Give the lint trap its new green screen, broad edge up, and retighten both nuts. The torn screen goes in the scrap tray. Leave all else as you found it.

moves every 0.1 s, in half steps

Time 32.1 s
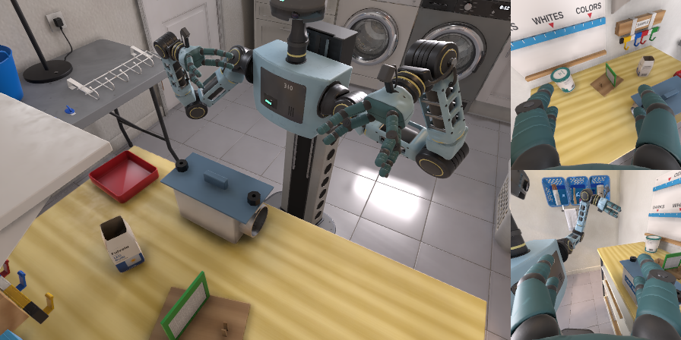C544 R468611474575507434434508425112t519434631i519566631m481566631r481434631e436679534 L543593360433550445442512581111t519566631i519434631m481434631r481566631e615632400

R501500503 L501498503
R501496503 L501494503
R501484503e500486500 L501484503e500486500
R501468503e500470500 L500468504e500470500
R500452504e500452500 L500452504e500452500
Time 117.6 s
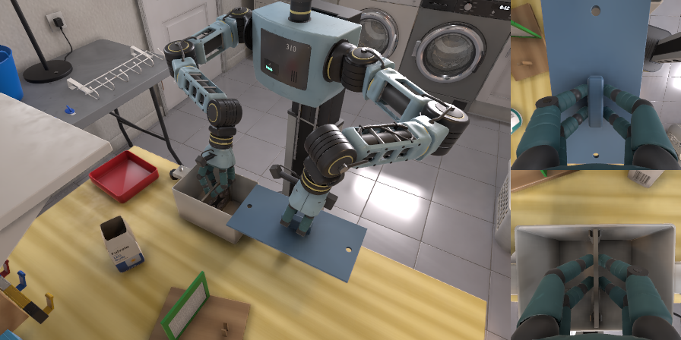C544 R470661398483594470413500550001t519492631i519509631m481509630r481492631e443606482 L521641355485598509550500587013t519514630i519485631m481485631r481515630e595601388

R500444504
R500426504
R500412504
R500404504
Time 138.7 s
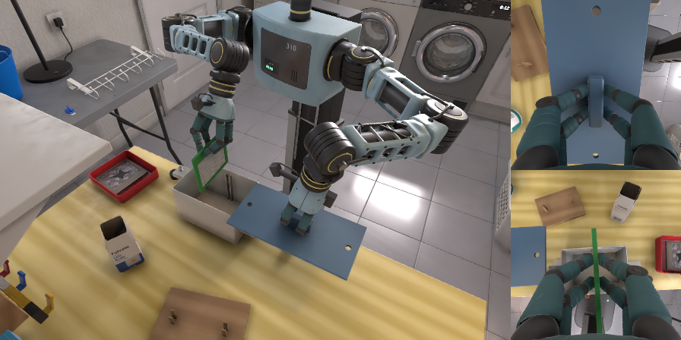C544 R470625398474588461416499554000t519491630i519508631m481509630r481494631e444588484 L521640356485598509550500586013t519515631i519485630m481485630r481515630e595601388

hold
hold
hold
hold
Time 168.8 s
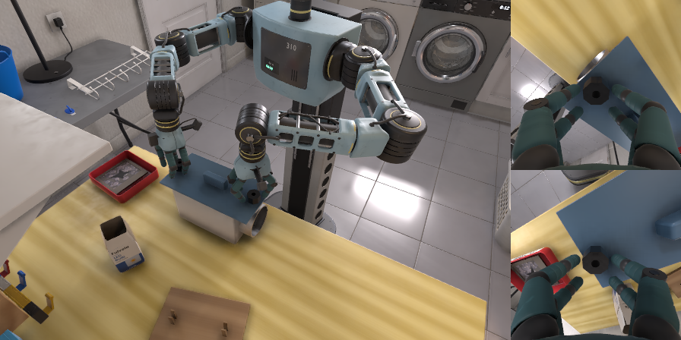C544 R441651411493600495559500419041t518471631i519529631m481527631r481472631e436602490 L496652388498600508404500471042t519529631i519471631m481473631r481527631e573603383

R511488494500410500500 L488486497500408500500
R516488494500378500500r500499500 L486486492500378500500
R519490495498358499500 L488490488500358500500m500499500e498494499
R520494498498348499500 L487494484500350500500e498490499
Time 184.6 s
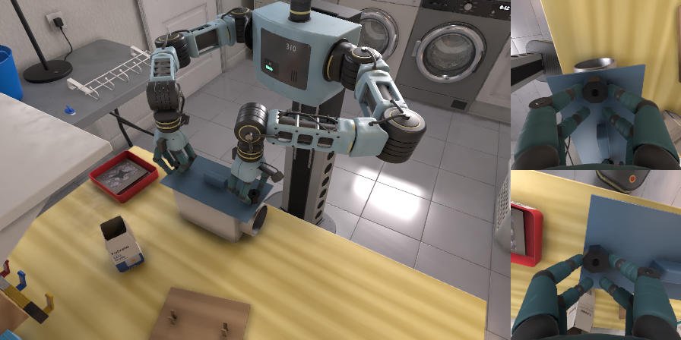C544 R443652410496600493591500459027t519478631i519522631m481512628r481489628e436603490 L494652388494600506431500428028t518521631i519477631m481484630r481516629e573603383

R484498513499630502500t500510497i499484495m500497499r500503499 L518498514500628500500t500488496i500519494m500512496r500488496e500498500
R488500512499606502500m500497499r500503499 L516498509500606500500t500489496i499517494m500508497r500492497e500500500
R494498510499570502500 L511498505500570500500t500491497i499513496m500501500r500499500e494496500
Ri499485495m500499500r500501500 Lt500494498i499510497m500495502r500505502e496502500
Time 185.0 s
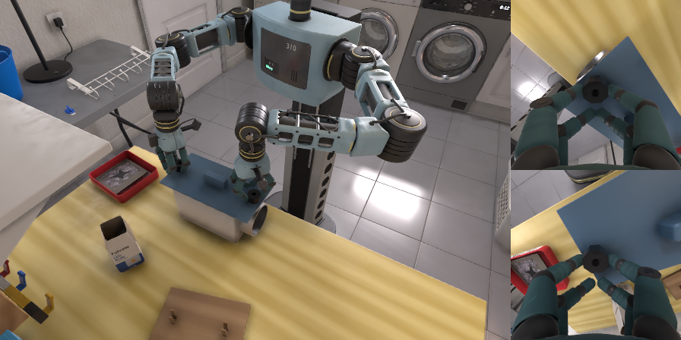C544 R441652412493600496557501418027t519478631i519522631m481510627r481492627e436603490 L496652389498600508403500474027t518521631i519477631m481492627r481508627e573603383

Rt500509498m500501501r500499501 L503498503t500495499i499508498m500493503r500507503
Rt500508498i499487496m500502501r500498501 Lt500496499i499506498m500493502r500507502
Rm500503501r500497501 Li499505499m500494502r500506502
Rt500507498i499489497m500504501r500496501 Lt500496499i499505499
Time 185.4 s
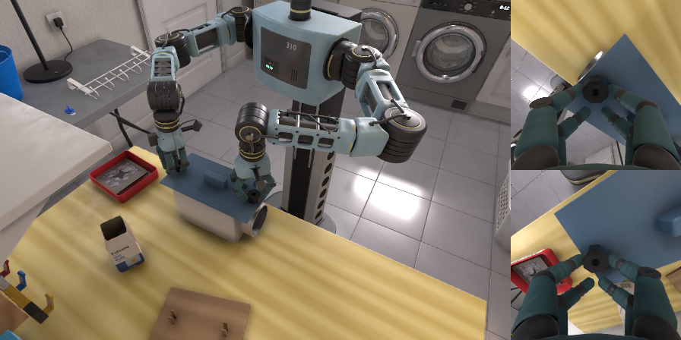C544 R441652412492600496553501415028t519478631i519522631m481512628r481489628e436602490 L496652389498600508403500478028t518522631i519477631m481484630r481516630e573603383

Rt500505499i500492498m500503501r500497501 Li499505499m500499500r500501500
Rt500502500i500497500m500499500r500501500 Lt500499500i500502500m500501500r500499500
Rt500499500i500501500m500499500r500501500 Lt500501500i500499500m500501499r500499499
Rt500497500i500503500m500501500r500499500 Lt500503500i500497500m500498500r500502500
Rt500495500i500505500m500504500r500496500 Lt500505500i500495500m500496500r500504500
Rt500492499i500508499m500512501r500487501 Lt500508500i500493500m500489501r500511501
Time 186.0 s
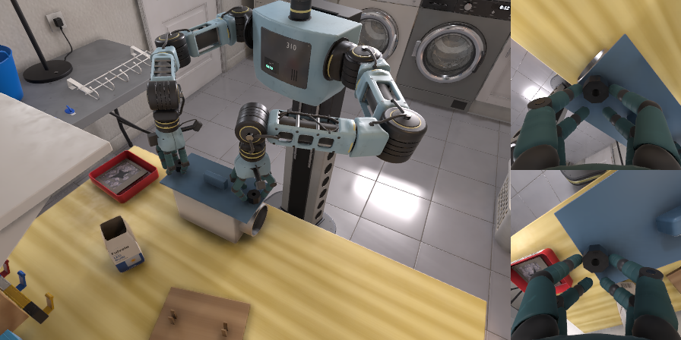C544 R441652412492600496553501415036t519474631i519526632m481515629r481487628e436602490 L496652389498600508403500478036t518526632i519473631m481482630r481519630e573603383

Rt500496499i500504499m500513502r500486502 Lt500504500i500497500m500490501r500510501
Rt500499500m500511502r500488502 Lm500492501r500508501
R501498503498496499500 L501498503500496500500
R502496501498474499500m500504501r500496501 L497496501500474500500m500497500
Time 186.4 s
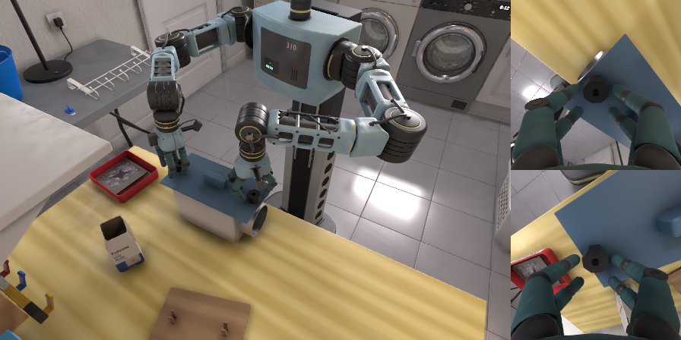C544 R441652412492600496554500416042t519471631i519529631m481527631r481474630e436602490 L496652389498600508403500477042t518529632i519471631m481473631r481527631e573603383

R505492498500446500500r500497501 L494492500500446500500r500502500
R510488496500408500500 L488488497500410500500
R516488494500378500500 L485486494500380500500r500501500e498492499
R520490493500358500500m500501500 L485490489500358500500e498492499
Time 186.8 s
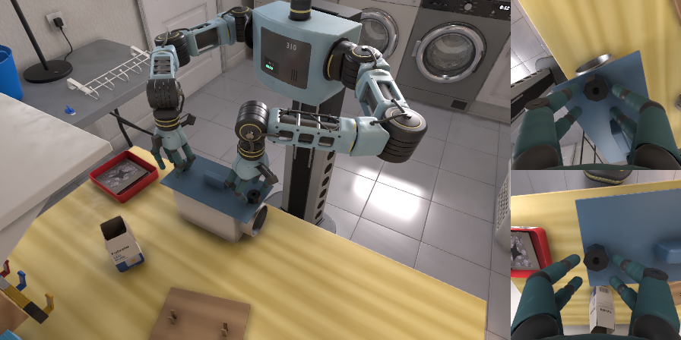C544 R442651410495600493587500451042t519471631i519529631m481528631r481472631e436602490 L494650388495600506424500435042t518529632i519471631m481471631r481529631e573603383

R521494496500350500500 L487494486500348500500e498490499
R522496500500346500500 L490496483500346500500
R522498505501344498500 L495498481498344499500
R521498511501344498500 L500498480498344499500
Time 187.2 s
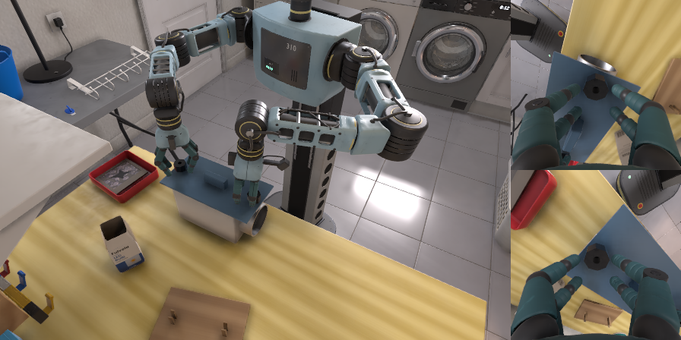C544 R446650410502600492595500531042t519471631i519529631m481529631r481471631e436602490 L493650385492600500497500400042t518529632i519471631m481471631r481529631e573602383

R520498515500344500500 L504498480498344499500
R518498519500344500500 L510498482499344502500
R515498521500344500500 L513498484499344502500e498496499
R510500524500344500500 L518498488499344502500e500492500
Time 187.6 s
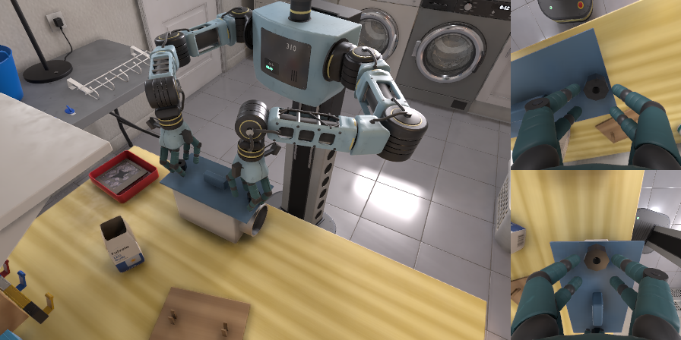C544 R449650412507600497541500591042t519471631i519529631m481529631r481471631e436602490 L494650381494600494572500431042t518529632i519471631m481471631r481529631e573602383

R504500526501344498500 L519498491500344500500
R500498526501344498500 L521498496500344500500
R495498526501344498500 L522500500498342499500
R490498524500342500500 L524500506498344499500
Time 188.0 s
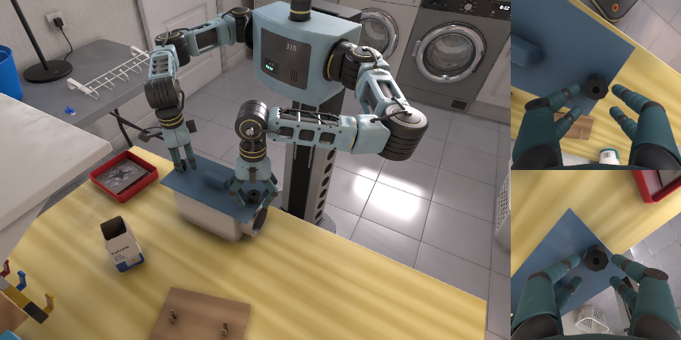C544 R448650416507600503460500592042t519471631i519529631m481529631r481471631e436602490 L497650380501600492600500508042t518529632i519471631m481471631r481529631e573601383

R486500522500342500500 L522500509498344499500e494500500
R483500519500344500500 L520498515500344500500
R480500516501344498500 L516498518500344500500
R478498510501344498500 L513498521500342500500
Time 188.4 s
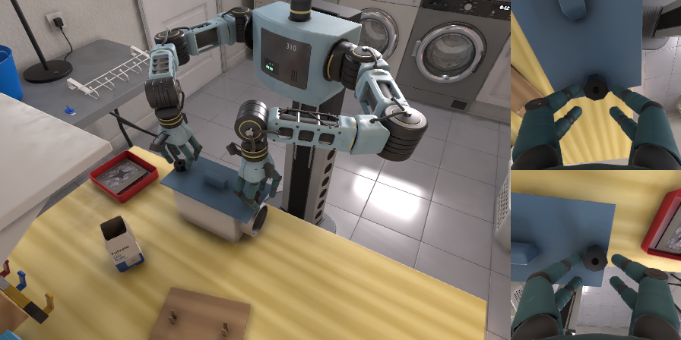C544 R446650418502600508405500531042t519471631i519529631m481529631r481471631e436601490 L501650382507600495561500579042t518529632i519471631m481471631r481529631e573602383

R478498506500344500500 L510498524498342499500
R478498500500344500500 L507498525498344499500e498498499
R480500496500344500500 L502500527498344499500
R482502492502344501500 L495502526500344500500
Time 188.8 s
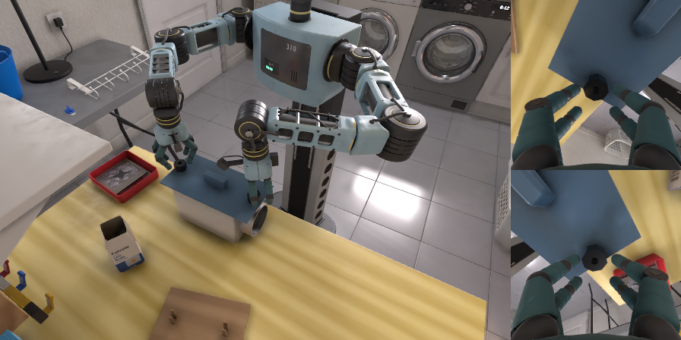C544 R442650418496600507413500450042t519471631i519529631m481529631r481471631e436600490 L501650385508600501482500598042t518529632i519471631m481471631r481529631e573602383

R483506489502346501500 L492506525500346500500
R488510488500364500500 L490510520500364500500
R491510490500388500500 L491510516500390500500
R496508494500426500500 L494508510500428500500
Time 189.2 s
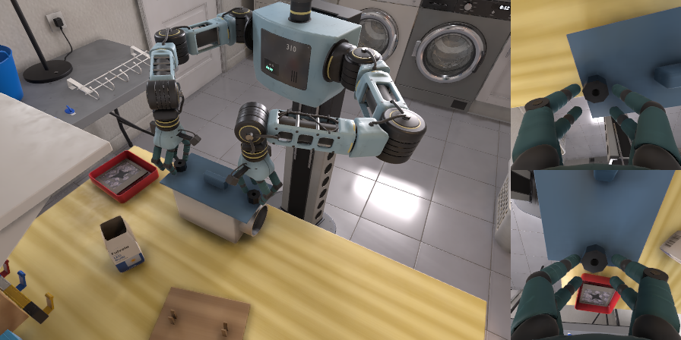C544 R440652416492600503467500406042t519471631i519529631m481529631r481471631e436599490 L500651388505600507422500563042t518529632i519471631m481471631r481529631e573603383

L497504507500460500500
hold
hold
hold
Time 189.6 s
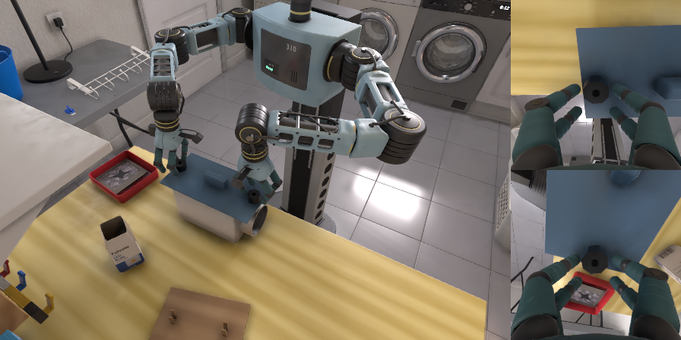C544 R440652415491600502478500402042t519471631i519529631m481529631r481471631e436600490 L500652388505600507415500553042t518529632i519471631m481471631r481529631e573604383

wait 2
R498496504500490500500t500505500i500496500m500495500r500505500 L498496504498490499500t500494499i500506499m500505500r500495500
R499494502498482499500 L498494506497480501500
R499494502498482499500t500505500i500496500m500495500r500505500 L498494506497480501500t500494500r500495500
R501496503498492499500t500505500i500496500m500495500r500505500 L500496504500492500500t500495500i500505500m500505500r500495500
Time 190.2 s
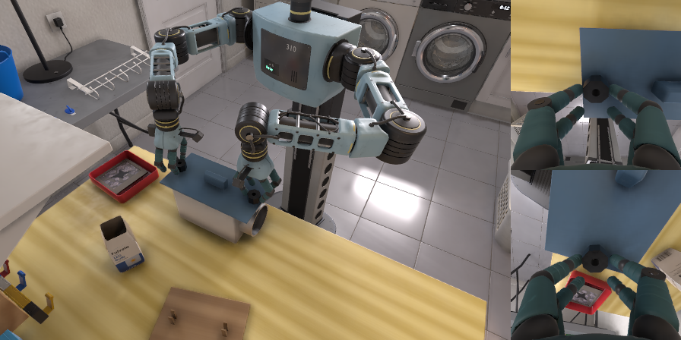C544 R440652415492600501484500401034t519476631i519526631m481524631r481476631e436599491 L499651389504600507412500547031t518524631i519476631m481476631r481524631e573604383

R501498507500520500500t500505500i500496500m500495500r500505500 L504498502500520500500r500495500
R502498512500552500500t500500499i500496500r500503500 L507498499500552500500i500504499m500504499r500496499e494492500
R506500516500592500500t500503499i500498500m500497499r500503499 L512498492500592500500t500493498i500511497m500510497r500490497
R511500520500624500500t500509497i500490497m500491497r500510497 L514498488500624500500t500488496i500519494m500516494r500484494
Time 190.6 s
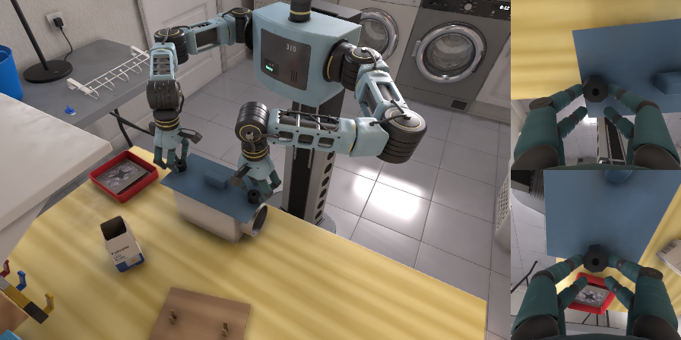C544 R440652416492600503465500406030t519477631i519523631m481520631r481480631e436599491 L500651388505600506423500564028t519522631i519477631m481481630r481518630e573603383

R516500520500644500500t500514496i500483495m500484494r500517494 L511498483500644500500t500487495i500519493m500515494r500485494
R518498519500654500500t500515495i500481493m500484493r500517493 L508498482500654500500t500485495i500521492m500512495r500488495
R521498513500658500500t500515495i500480493m500488495r500512495 L504498480498658499500t500486496i500520493m500505499r500495499e494492500
R522498509500660500500t500513496i500482494m500496499r500504499 L500498480498660499500t500488496i500519494m500502500r500498500
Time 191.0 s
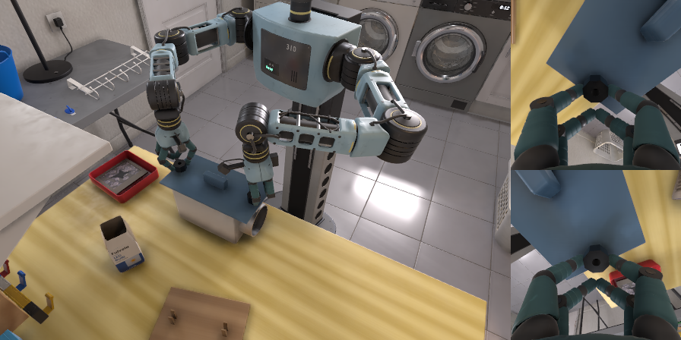C544 R443652418497600507409500459027t518479631i519522631m481507626r481494626e436600491 L502651385508600501491500600026t519521631i519478631m481493626r481506626e574603383

R522498505500660500500t500511497i500485495m500500501r500500501 L494498482498660499500t500489497i500517495m500500501r500500501
R523498501500660500500t500509498i500487496m500502501r500498501 L490498483501660498500t500491498i500514496m500498501r500502501
R521498496500660500500t500507498i500490497m500504501r500496501 L485498485501660498500t500493499i500512497m500496502r500504502
R520500493500660500500t500506499i500492498m500506502r500494502 L480498490501660498500t500494498i500509497m500494502r500506502e494494500
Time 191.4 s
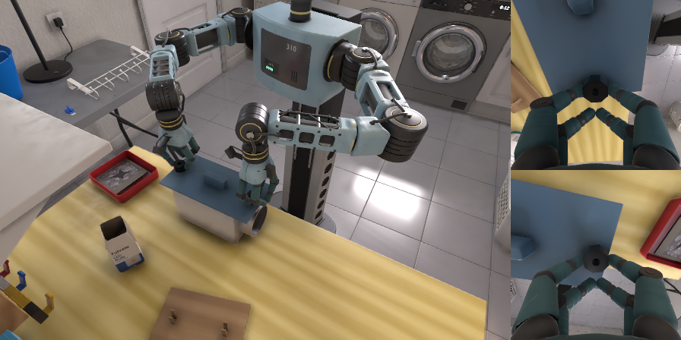C544 R447652418504600508409500542028t518479631i519523631m481509627r481492627e436601490 L500651381506600494570500572027t519521631i519477631m481491627r481508627e574603383

R515500489500660500500t500505499i500494499m500506502r500493502 L479498493498660499500t500495499i500507498m500493502r500507502
R513500486500658500500m500505502 L478498500498660499500t500496499i500506499m500493502r500507502
R509500484500658500500m500502501r500498501 L477500503498660499500
R503500482500660500500t501507498i500491498m500498500r500502500 L477500508500660500500t500494498i500510497m500501500r500499500
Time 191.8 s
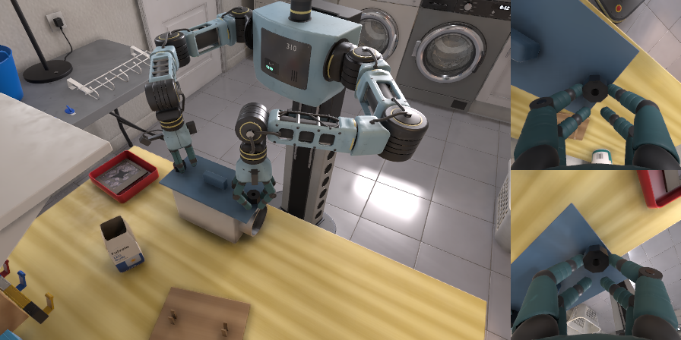C544 R449652415508600502472500596028t518478631i519523631m481514629r481486629e436602491 L497651380500600491600500495028t519521631i519477631m481484630r481515630e573602383

R499500482500660500500t501508498i500489497m500496499r500504499 L479500513500660500500t500493498i500513496m500505498r500495498e500502500
R494500482500660500500m500497499e503510497 L482500516500658500500t500492498i500515496m500506498r500494498e498498499
R489500485500660500500t500507498i500491497m500499499r500501499 L484498522498658499500i500514496e500500500
R487500486500660500500t500506498i500493498m500502500r500498500 L490498524498660499500i500513496r500498499e494498500
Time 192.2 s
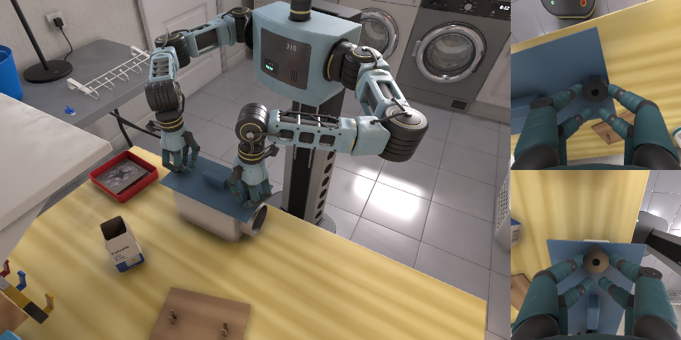C544 R448652412507600496554500584028t519478631i519523631m481511628r481489628e436603491 L493651382493600495562500421027t519521631i519477631m481489628r481511628e574602383

R482500490500660500500t500505499i500495498m500504501r500496501 L495500526498660499500t500494498i500511496m500499500r500501500
R481500494500660500500i500494498 L499500528500660500500i500510497m500497501r500503501
R478498500499660502500t500507498i500489497m500498499r500502499 L504500526500660500500t500495499i500508498m500496502r500505502
R477498503499660502500t500509497i500485496m500494498r500506498 L509498525501660498500t500494499i500510498m500498501r500502501
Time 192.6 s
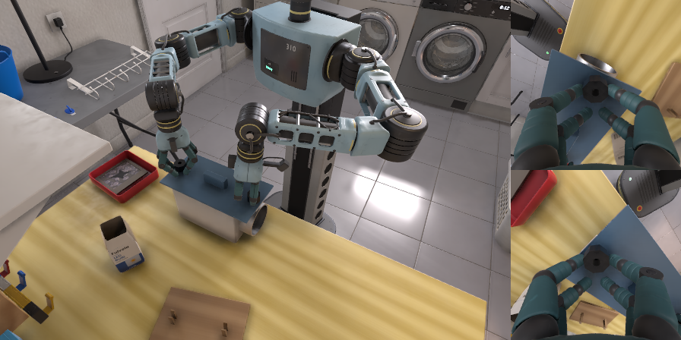C544 R445652410502600492599500514028t519479631i519523631m481514629r481486629e436603491 L493652385492600501481500402028t519521631i519477631m481487629r481513629e574602383

R477500508499660502500t500510497m500493498r500507498 L514498523500660500500t500492498i501513496m500503499r500497499e494496500
R480500511500656500500 L517498520500656500500
R484498513500638500500t500508498i500487497m500499500r500501500 L518500514500638500500i501512497m500502499r500498499
R488498512498612499500t500507498i500490497m500503501r500497501 L515500511500612500500t500493498i501510497m500499500r500501500
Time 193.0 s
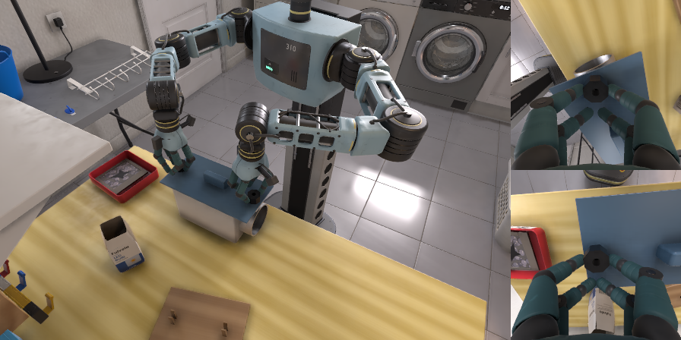C544 R442652411495600494578500437027t519479631i519523631m481508627r481492627e436603491 L495652389496600507415500448027t519522631i519478631m481489628r481511628e574602383

R494498510499574502500t500505499i499492498m500506502r500495502 L510500506500574500500t500494498i501509497m500497501r500503501
Rt500504499i499494498m500507502r500493502 Lt500495499i501508498m500496502r500504502
R498500504500518500500i499495499m500506502r500494502 L503498503500518500500i501509498m500497501r500503501
Rt500504499 Lt500493498i501512497m500501500r500499500
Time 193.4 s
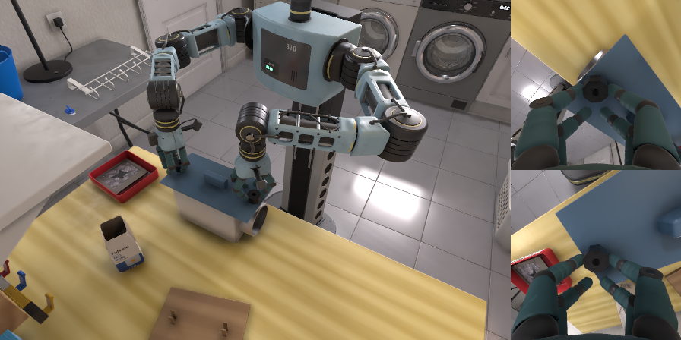C544 R441652412493600496554500416029t518478631i519523631m481514629r481486629e436603491 L496652389498600508403500477028t519522631i519477631m481486629r481514629e574603383

Rt500507498i499490497m500498499r500502499 Li501511497m500502499r500498499
Rt500509498i499487496m500493498r500507498 Li501511497
Rt500507498i500489497m500495498r500505498 Lt500495499i501508498m500501500
Rt500502499i500497499m500501500r500499500 Lt500498499i500503499m500499500r500501500
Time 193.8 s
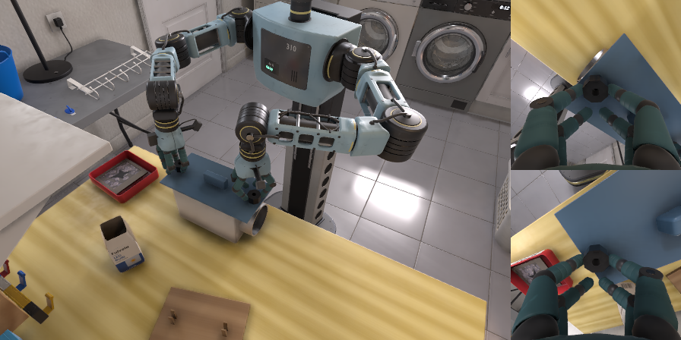C544 R441652412493600496553500415028t518479631i519523631m481511628r481490628e436603490 L496652389498600508402500478028t519522631i519477631m481487629r481512629e574603383

Rt500499500i500502500m500506501r500494501 Lt500501500i500499500m500498501r500502501
Rt500497500i500504500m500508502r500492502 Lt500503500i500497500m500495501r500505501
Rt500495500i500506500m500508501r500492501 Lt500505500i500495500m500494501r500506501
Rt500492500i500507501m500512502r500488502 Lt500508500i500492500m500488501r500512501
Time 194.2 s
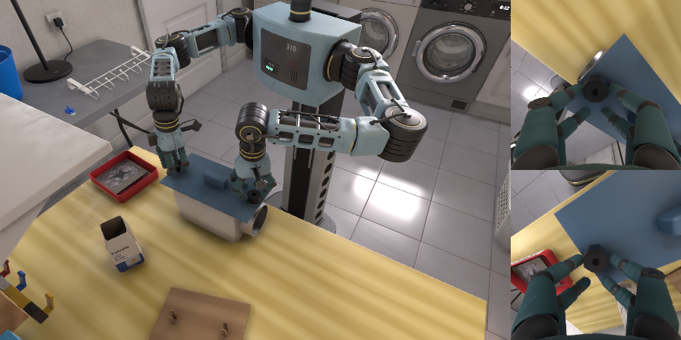C544 R440652412493600496553500415035t518475631i519526631m481518630r481483630e436603490 L496652389498600508402500478034t519525631i519474631m481484630r481516629e574603383

Rt500495500i500502500r500489501 L501500503t500504500i500496500m500489501r500511501
Rt500498500m500508501 Li500499500m500491501r500509501
R501498503500496500500i500499500 L501498503498496499500
R504494502500474500500t500501500r500498500 L497494501498474499500r500503501
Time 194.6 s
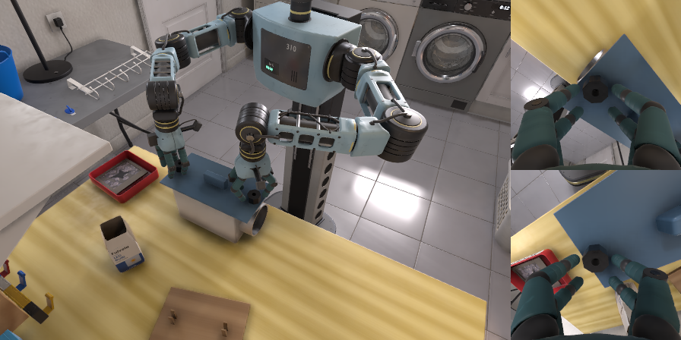C544 R441652412493600496553500415042t518471631i519529631m481528631r481473631e436603490 L496652389498600508402500478042t519529631i519471631m481473631r481527631e574603383

R505490498500446500500 L494490500500446500500
R511488494500408500500 L488488497500408500500m500499500
R516488494500378500500 L485488494500378500500r500501500e494494500
R519490495498358499500 L485490489500358500500e494490500
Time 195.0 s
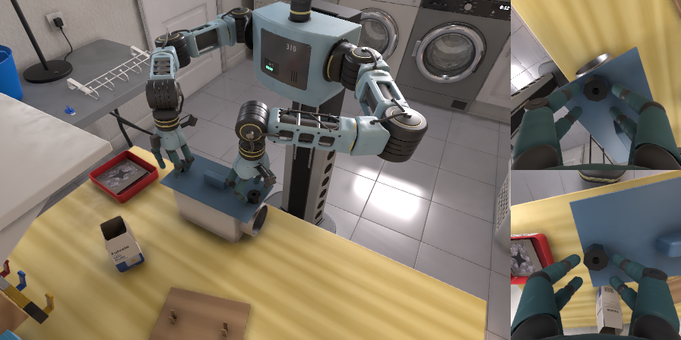C544 R442651411495600494582500442041t518471631i519529631m481528631r481472631e436603490 L495650388495600506419500442041t519529631i519471631m481472631r481528631e573602383

R520492498498350499500 L487494486499350502500
R522496500498346499500 L490496483499346502500
R522498505500344500500 L495498481499344502500
R522500509500344500500 L500498480499344502500
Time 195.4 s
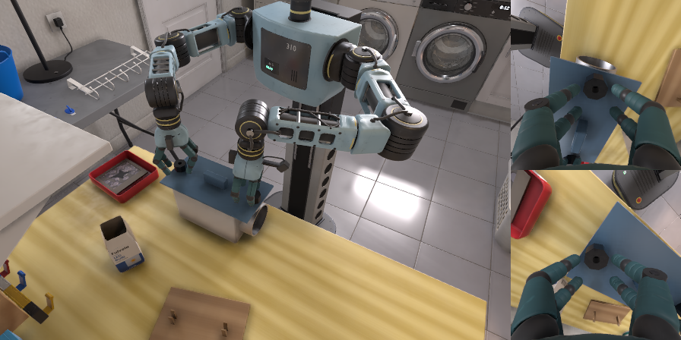C544 R445650410502600492598500520041t518471631i519529631m481528631r481472631e436602491 L493650385492600501486499401041t519529631i519471631m481472631r481529631e574602383

R520498515500344500500 L504498480499344502500e494496500
R518498519498344499500 L510498482500344500500e494494500
R514498523498344499500 L513498484500344500500e494492500
R509500525498342499500 L518498488500344500500
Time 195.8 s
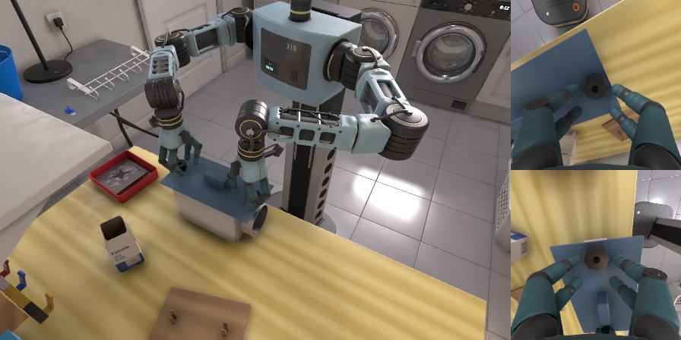C544 R448650412507600496551500586041t518471631i519529631m481528631r481472631e436602491 L494650381494600494564499423041t519529631i519471631m481472631r481529631e574601383

R504500526500342500500 L518498493499344502500
R500500526500344500500 L521498496499342502500
R496498524500344500500 L522500500499342502500
R492498525500344500500 L524498506500344500500
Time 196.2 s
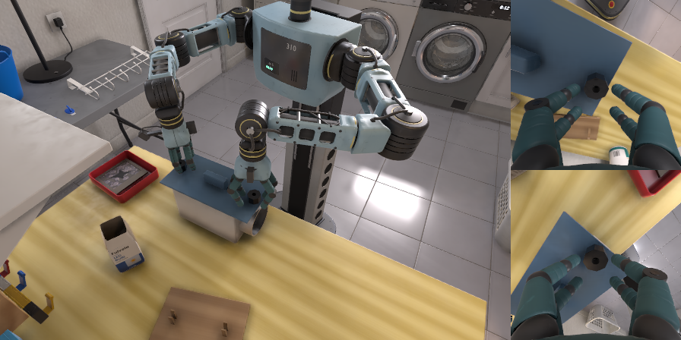C544 R449650416508600502470500595041t518471631i519529631m481528631r481472631e436602491 L497650380500600491600500497041t519529631i519471631m481472631r481529631e574601383

R487498521500344500500 L522500509500344500500e494500500
R483498519500344500500 L520498515500344500500e494496500
R480500516500344500500 L516498518498344499500
R478500510500344500500 L515498521498344499500
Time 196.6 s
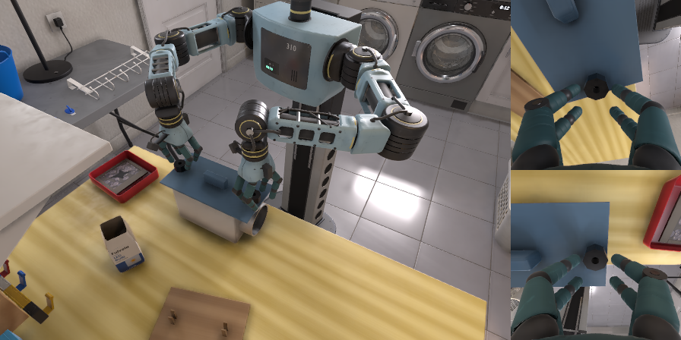C544 R446650418503600507409500541041t518471631i519529631m481528631r481472631e436601491 L500650381506600494569500572041t519529631i519471631m481472631r481529631e573601383

R478500506500344500500 L510498524500344500500
R478498501500344500500 L505500524499344502500
R480498496500344500500 L503500525499344502500e500504500
R482502492500342500500 L496504524500342500500e500502500
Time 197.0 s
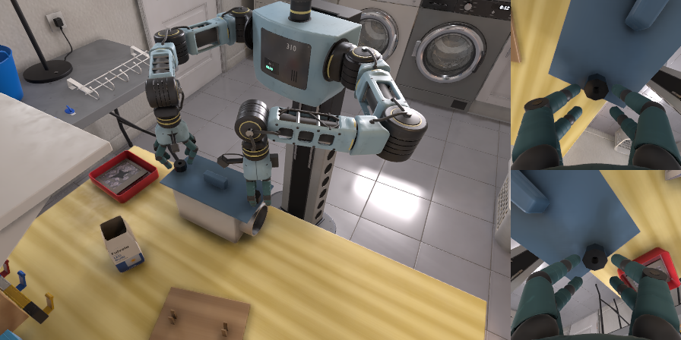C544 R443650418497600507408500460041t518471631i519529631m481528631r481472631e436600491 L501650385508600500493500600041t519529631i519471631m481472631r481529631e573602383

R483506489500346500500 L493506523500346500500e500502500
R488510488500364500500 L491510520500364500500e496506500
R491512490500390500500 L491510516500390500500e500504500
R494508493500428500500 L493506512500426500500
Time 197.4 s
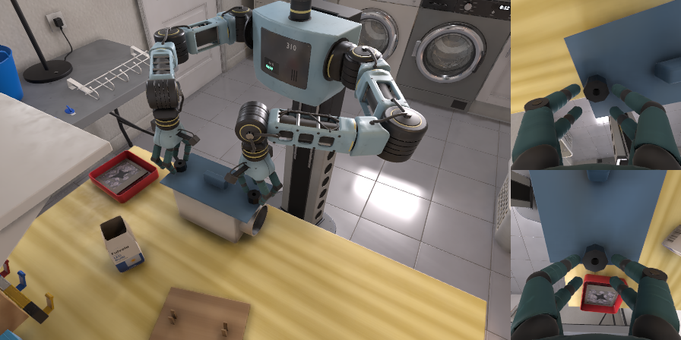C544 R440651416493600503461500408041t518471631i519529631m481528631r481472631e436599491 L500651388506600506426500568041t519529631i519471631m481472631r481529631e574603383

R498504499500460500500
L498500506
hold
hold
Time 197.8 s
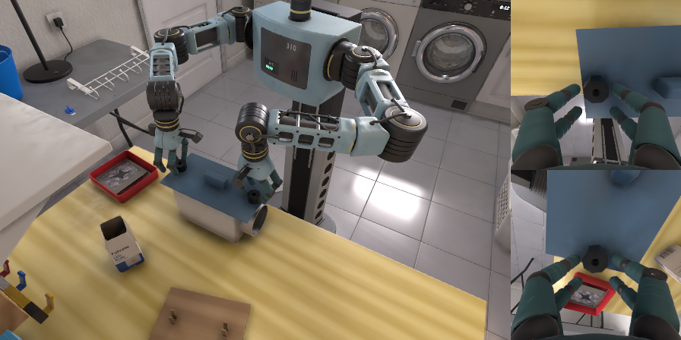C544 R440652415492600502477500403041t518471631i519529631m481528631r481472631e436600491 L500652388505600507416500554041t519529631i519471631m481472631r481529631e574603383

hold
hold
R500496500500486500500t500505500i500495500m500495500r500504500 L500496504500494500500t500495500i500505500m500505500r500495500
R500496500501476503500 L500496504500486500500
R500496500501476503500t500505500i500495500r500504500 Lt500495500i500505500r500495500
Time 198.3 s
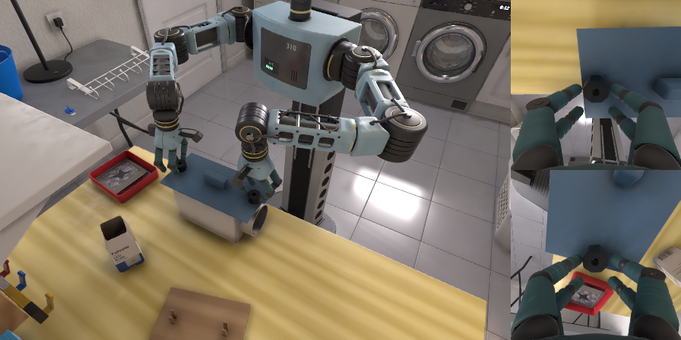C544 R440652415492600501483500402034t518475631i519526631m481525631r481474631e436599491 L500652389504600507414500551035t519525631i519474631m481475631r481526631e574603383

R501496503500488500500t500505500i500495500m500495500r500504500 L500496504500494500500t500495500i500505500m500504500r500495500
R502498505500518500500i500495500m500496500r500504500 L502498501500520500500t500498500i500502500m500502500r500498500
R502498510500550500500t500501500i500499500m500499500r500501500 L505498498500550500500t500494498i500508498m500507498r500492498
R505498515500588500500t500508497i500488496m500490497r500510497 L509498493500588500500t500487495i500519493m500518494r500482493
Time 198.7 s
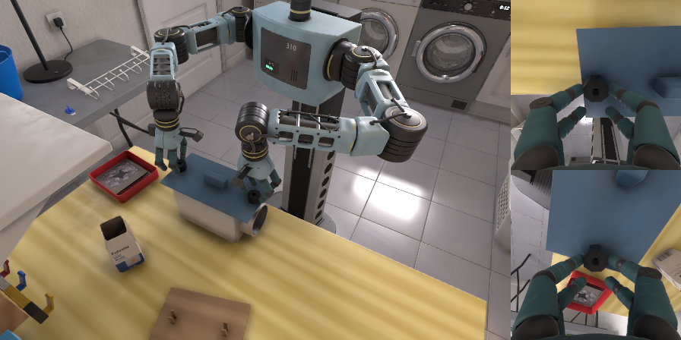C544 R440652415492600502479500402030t518477632i519523631m481521631r481478631e436599491 L500651388505600507417500556029t519523631i519477631m481479630r481521631e574603383

R509498519500618500500t500516494i500476491m500479492r500521492 L513498490500618500500t500480492i500530486m500527488r500472487
R513498521499638502500t500522491i500469486m500472487r500528488 L513498486500636500500i500531486m500523489
R516498518499646502500t500520492i500471487m500481491r500519491 L509498484500646500500t499480493m500514494r500487494e498492499
R520498515499650502500t500517494i500475489m500494497r500506497 L505498483500650500500t499483494i500527489m500509497r500492497
